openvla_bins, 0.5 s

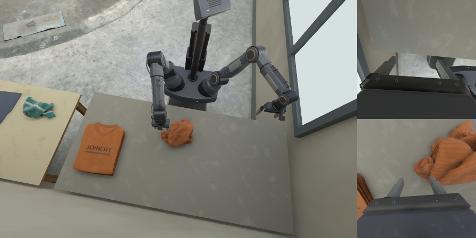R -116 61 1182, -4 39 92, 100 10 0, 70. L 571 -29 1113, -4 38 92, -99 -16 2, 110. Base. Camera 2069, 4 -38 -92

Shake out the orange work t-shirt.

129 128 133 129 128 128 162 128 128 128 128 128 128 255 128 128 128
